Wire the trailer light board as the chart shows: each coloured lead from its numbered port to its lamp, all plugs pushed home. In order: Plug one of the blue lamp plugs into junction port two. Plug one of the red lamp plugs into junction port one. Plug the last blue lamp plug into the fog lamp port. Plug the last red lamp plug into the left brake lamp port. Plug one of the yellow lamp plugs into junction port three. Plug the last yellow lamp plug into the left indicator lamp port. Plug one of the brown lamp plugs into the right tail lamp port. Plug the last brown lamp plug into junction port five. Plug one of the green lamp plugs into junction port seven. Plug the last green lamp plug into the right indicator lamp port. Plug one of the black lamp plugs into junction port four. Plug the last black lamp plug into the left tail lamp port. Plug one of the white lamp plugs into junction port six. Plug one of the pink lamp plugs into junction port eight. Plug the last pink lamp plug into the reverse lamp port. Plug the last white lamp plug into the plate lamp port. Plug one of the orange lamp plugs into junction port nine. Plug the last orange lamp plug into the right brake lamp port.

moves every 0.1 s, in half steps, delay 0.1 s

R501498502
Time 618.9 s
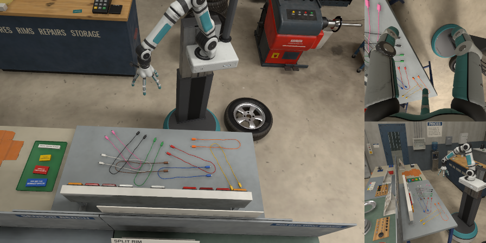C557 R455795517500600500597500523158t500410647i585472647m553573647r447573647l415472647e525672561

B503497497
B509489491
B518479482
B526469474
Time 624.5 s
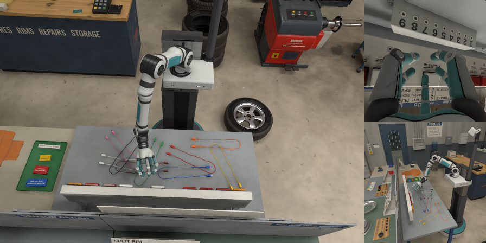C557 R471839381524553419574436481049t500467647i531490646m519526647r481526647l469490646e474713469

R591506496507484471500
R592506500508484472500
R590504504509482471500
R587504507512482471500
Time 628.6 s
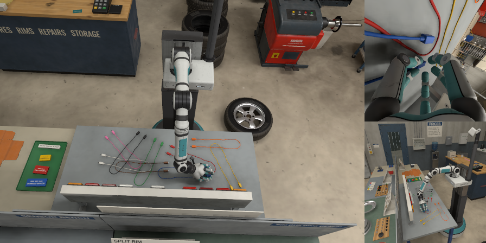C557 R561877396576565504555438443022t500480648i519494647m511515647r489515647l479496648e511751449

Rt500512491i483505488m490486488r510486488l520503486
R497494503t500513490i484505487m490487487r510487487l522501484
R497488503t500508495i494502496m496495496r504495496l513498493
R500476503t500508495i498503498m497496497r503496497
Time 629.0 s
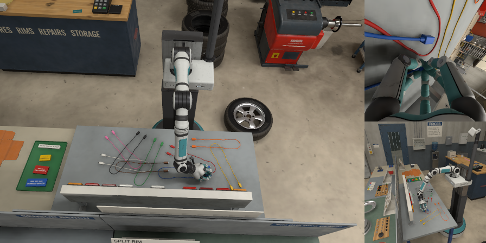C557 R560877396576564504555438443008t500483644i508495639m506507640r494507640l483501642e511750449

R504460502t500511494i494504496m495494495r505493495l515497493
R504452502t500514492i491505493m493491492r507490492l519498489
R504454502
R503466503499498498500t500515492i490506493m492490492r508489492l521498489
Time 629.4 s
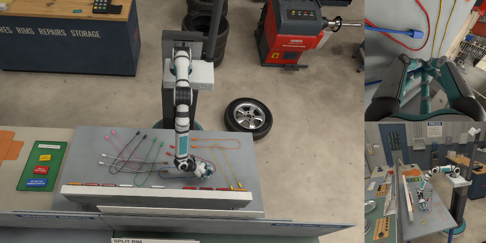C557 R561868396576565503555438443007t500484644i507495639m506507640r494508640l483501642e512742450

hold
R498496501
R497498500500500500500
hold
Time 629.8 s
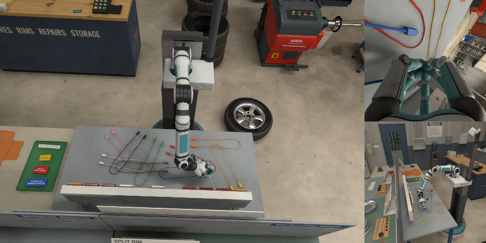C557 R562866396577564504555438444007t500484645i507495639m505507640r494508641l484502643e512740450

R497492503500504500500
R491484502500512500500
R484480503500520500500
R474482504500528500500
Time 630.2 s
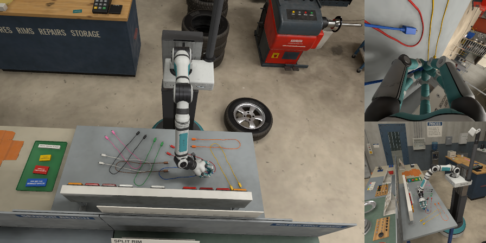C557 R560864396576564497550438439007t500484645i507495639m505507640r494508641l484502643e511736451

R466486503500532500500
R463488503498536501500t500515491r508489490l521496488
R462490501498538501500
R459492501501536502500
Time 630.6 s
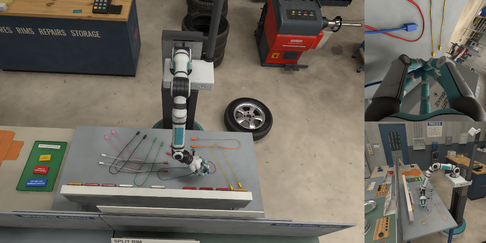C557 R552861395572565477532438428006t500484645i507495639m505507640r494508641l484502643e507728453

R459494501501536502500
R459494501500536500500
R459496501500538500500
R459496498500538500500
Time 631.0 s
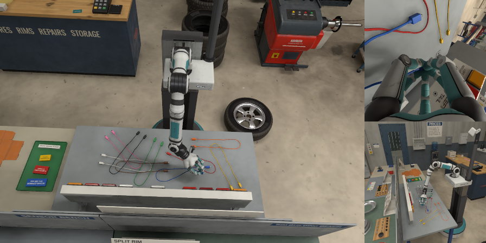C557 R543860395563565458511439422006t500484645i507495639m505506640r494508641l484502643e505723455

R459498498500536500500
R458498497500536500500r508489491l521495489
R459498495498538501500
R459498495498538501500
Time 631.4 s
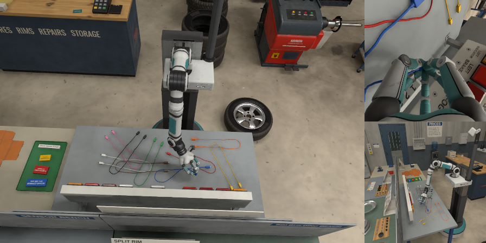C557 R534860393548565442489439422006t500484645i507495639m505506640r494507641l484502643e504721456

R459500495501538502500t500517489i487507491m491488490r510486488l524495486
R461500494501538502500t500519487i486507489m490487488r511485486l525496484
R461502494500538500500t500521485i483508486m488485485r513483483l528496481
R459502492500536500500t500522485i482509485m488484484r514482482l530497480
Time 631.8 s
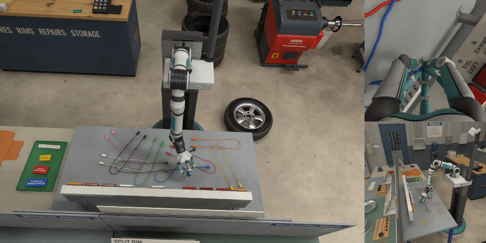C557 R524861391530566431467439428006t500484644i507495639m505506639r494507641l484502643e506720457

R460502490500536500500i482509484l530496480
R461502488500538500500
R461504486500538500500
R463506481501538502500
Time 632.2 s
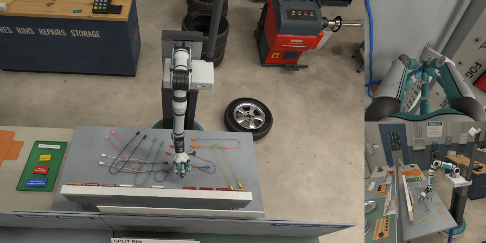C557 R515862388510566426448440439005t500484644i507494639m505505639r494507641l484502643e509721456

R466506479501536502500
R471506475498534501500
R477508473498528501500i482510485l529495481
R485510473500520500500
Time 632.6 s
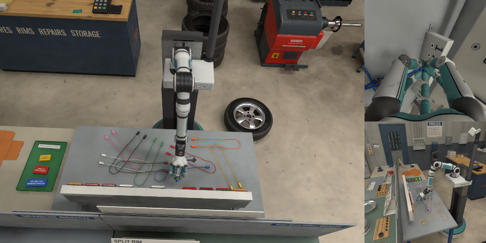C557 R508864382491566426435439454005t500484644i507494639m505505639r494507641l484502643e513724455

R492506478500514500500
hold
Ri482511484l529494481
hold
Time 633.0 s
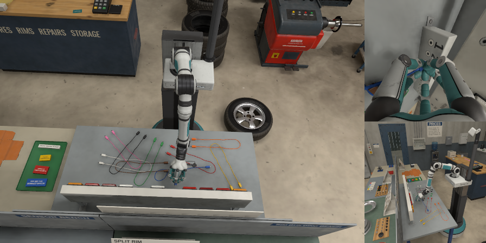C557 R507865379486566427432439458005t500484644i507494639m505505639r494507641l484502643e514726454

hold
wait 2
R495496504l529493481
hold
hold
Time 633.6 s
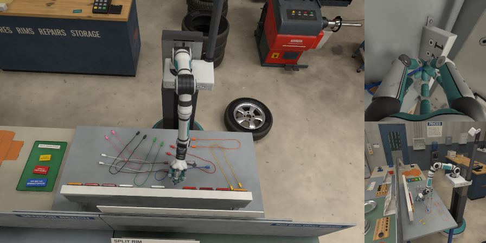C557 R507865379486566427432439458005t500484644i507494639m505505639r494507641l484502643e514726454

hold
R503510497493500501500
R508522494488500502500i482512484l530492481
R508522491
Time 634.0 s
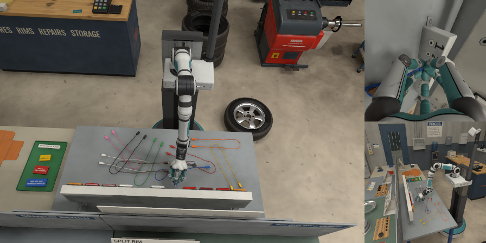C557 R508868378485563424433437461005t500484644i507494639m505505639r494507641l484502643e515730453

R507514489497500500500
R504508492
R501506492
R498502491
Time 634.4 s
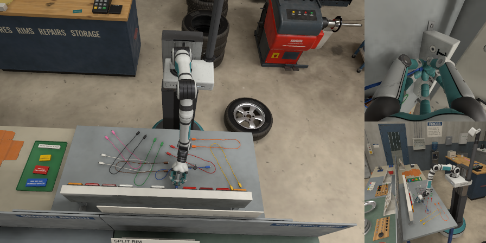C557 R509870375485562423433437461005t500484644i507494639m505505639r494507641l484502643e516733452

R498500494i482513484l530491481
R498498494
R498498491
R498498491
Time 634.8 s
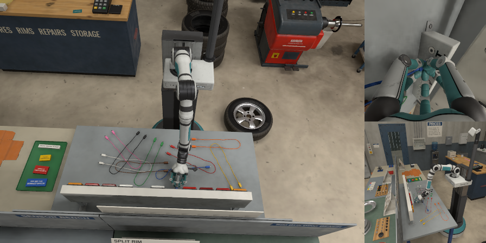C557 R509870374486562423433437461005t500484644i507494639m505505639r494507641l484502643e515734452

R497500487i482509485l529501479
R497500484
R497500481
R497500479
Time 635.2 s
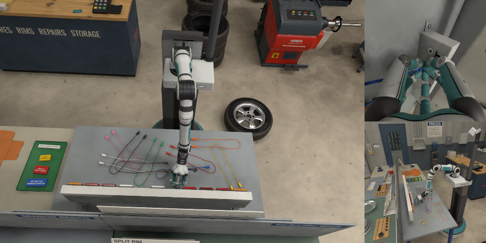C557 R509871372485563424433437461005t500484644i506494639m505505639r494507641l484503643e515735452

R498498476
hold
hold
R496498493
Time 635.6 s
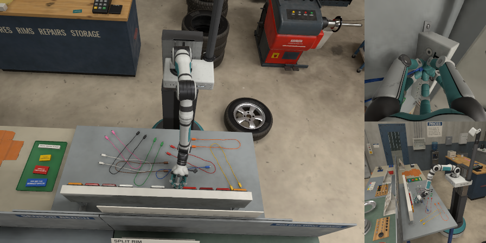C557 R509871371485563424433437461005t500484644i506494639m505504639r495508641l485503643e515735452

R497498500
R497498505
R498498510
hold
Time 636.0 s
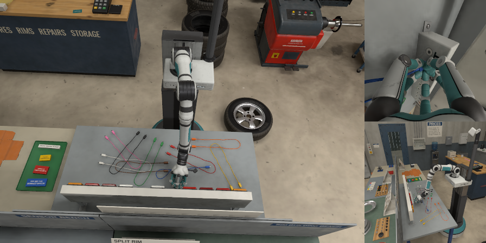C557 R509871372485562423433437462005t500484644i507494639m505504639r495508641l485503642e515735452

hold
R497498503t500521485m488486485r512481482l527500480
R497496500t500513491i490506492m493493492r507488490l519498487
R497494500t500499498i507501502m503507502r497503500l502494498
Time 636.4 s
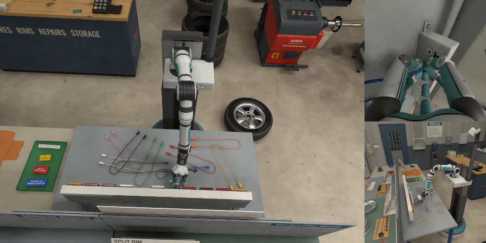C557 R509871372486562423433437461005t500484644i506494639m505504639r495508641l485503642e515735452

R498492501t500488502i519497507m511518507r489514505l489490504
R498490504t500487502i520497507m511518507r488515506l486489504
R499490511t500493503i512498506m507510506r493509505l490492505
R499488511t500497501i507499502m508511505r496505502l492492503
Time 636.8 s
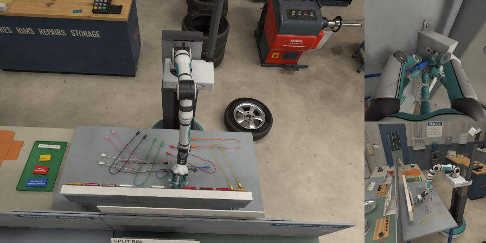C557 R509869373485562423433437461034t500471647i524491646m512517644r485521646l474493646e515733452

R499488517t500496500i506499501m510513504r496505501l495496501
R501486528500504500500i506498500m510513502r496505500
R502484540500510500500m505507501r497504500l498500499
R507482554500518500500m500500499
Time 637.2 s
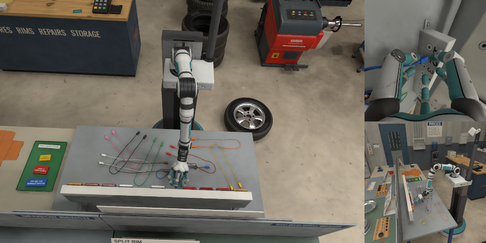C557 R509867379483562424432437464051t500468647i530490647m522530647r481526646l469489647e517729454

R509480566500526500500t500499500m498497499
R509480569500532500500m498497499
R505482564500536500500
R502484558501538502500m499499500
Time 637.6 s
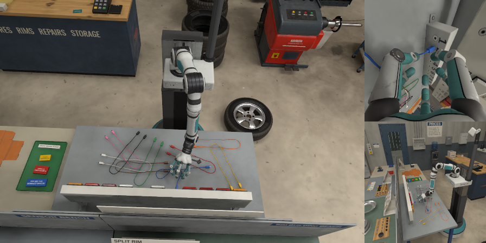C557 R511862393466562430425437480050t500467647i531490647m520527647r481527646l469490647e527723457

R499486551503540500500
R496488548502540499500
R494490542500540500500
R493492538500538500500
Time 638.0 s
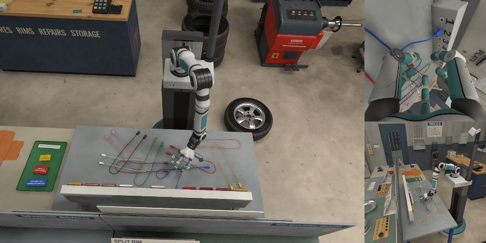C557 R510860404447563443422437502050t500467647i531490647m519527647r481527646l469490647e535721460

R493492535500538500500
R492492533500540500500
R492494533500540500500
R490496532500538500500
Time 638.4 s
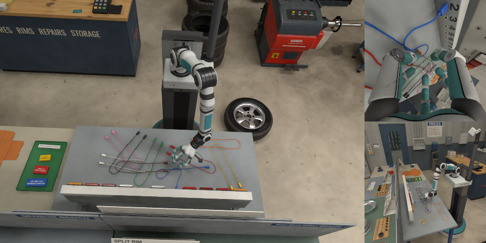C557 R508859411433563461426438525050t500467647i531490647m519527647r481527646l469490647e539721462

R489496530502538499500
R489496530502538499500
R489496530500538500500
R489496530500538500500
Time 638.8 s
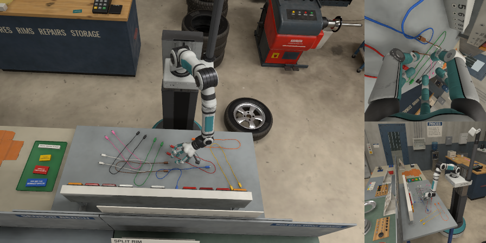C557 R506858418425564481436438545050t500467647i531490647m519527647r481527646l469490647e540722462

R489496528500538500500
R488500529500538500500
R486502530502538499500
R485502529502538499500
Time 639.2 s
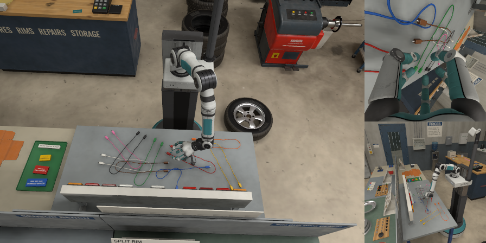C557 R503858425423564504451438561050t500467647i531490647m519527647r481527646l469490647e538724460

R486502527500536500500
R488506526500534500500
R487508522500532500500
R486512517500526500500
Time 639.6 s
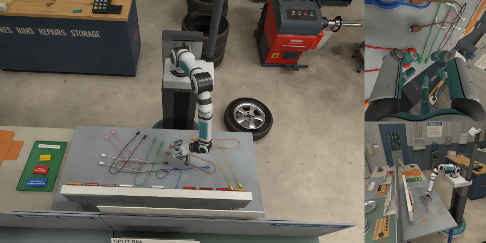C557 R501860431427564524469438572050t500467647i531490647m519527647r481527646l469490647e534727457

R488512513500518500500
R492506509
R495500504500502500500
hold
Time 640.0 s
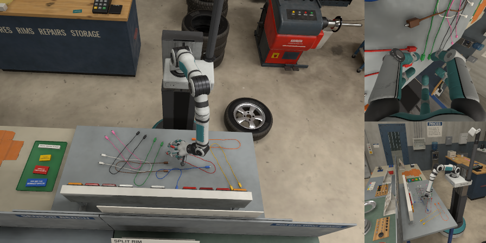C557 R500862433429564530475438574050t500467647i531490647m519527647r481527646l469490647e532729456

hold
R487508503499502498500
R475520505
R468532506500502500500
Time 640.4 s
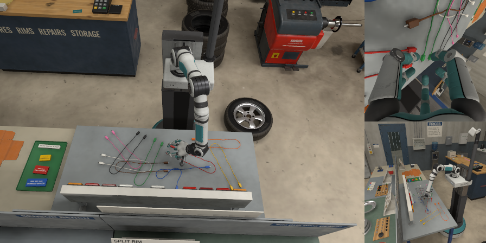C557 R497864433430564531476438575050t500467647i531490647m519527647r481527646l469490647e530731455

R470542507500502500500
R478542505
R488536502t500502500i498501500m499499500r501499500l501501500
R494526502t500503499i496502499m498497499r502497499l503501499
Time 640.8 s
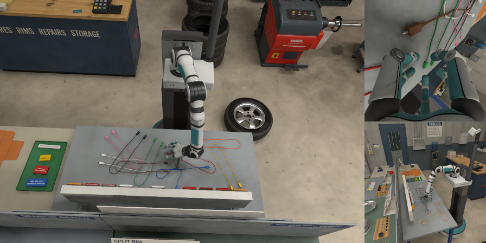C557 R493873434430564532477438575049t500467647i531490647m519527647r481526646l469490647e528739453

R497518503t500509497i488504495m492490495r507490495l512504495
R500512503t500502500i498501500m499498500r501498500l502501500
R500508500t500503501i498501501m499498501r501498501l502501501
R500506500t500504502i497501503m499498503r502498503l503501503
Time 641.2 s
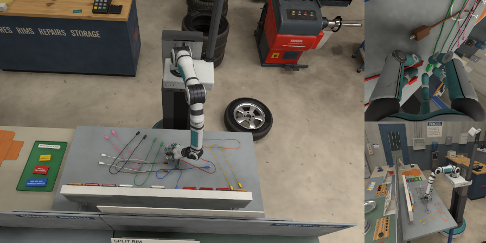C557 R493876434430564531477438575039t500472646i525492646m516522646r484522645l474492645e528742452

R501504502t500509501i492502501m495493501r505494501l507502501
R501504502t500511500i490503500m493491500r506491500l510502500
Rt500501500i494502500m496495500r503495500l502499500
Ri494502500m497495500r503495500l499498500
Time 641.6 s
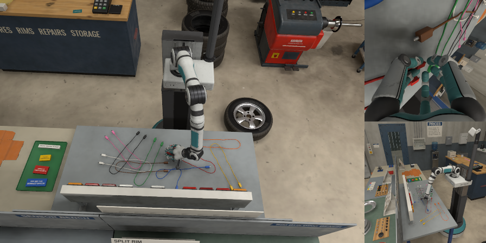C557 R493877434430564531477438575021t500480648i517494647m511515647r489515647l479496647e528743452

Rt500507497i493503496m496494496r504494496l510500496
R498492501t500519491i480507486m488483486r512483487l524505487
R498484501t500527484i471509476m482475476r518476477l535508476
R495470504t500525483i474509477m484477477r517478478l536502474
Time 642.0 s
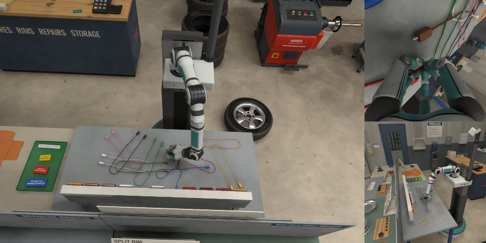C557 R493876433430564531476438575006t500485645i506496641m505506641r494508642l483502645e528741452

R494458505t500524483i477510479m485480480l534498476
R493452504500502500500t500522485i480510482m487484484r514481482l530500479
R493458504t500517490i486508489m491489491r510486488l523498486
R495476504
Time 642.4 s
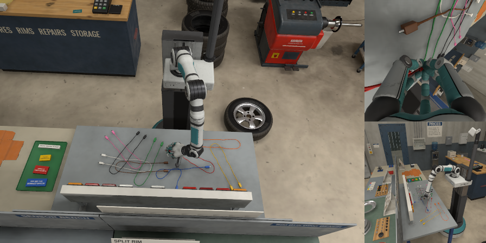C557 R492867434430564532477438575005t500485646i506494641m505505641r495508642l484503644e527733454

Rm491489490
R498498501t500518489l524498485
hold
R498498501500498500500
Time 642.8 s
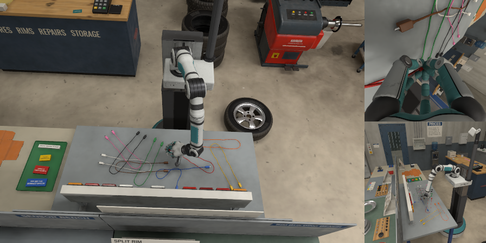C557 R492866434430564532477438575005t500484646i506494641m505505641r495508642l484503644e527732454

R500490500500492500500
R502484496500484500500
R508482491500478500500
R511484485500472503500
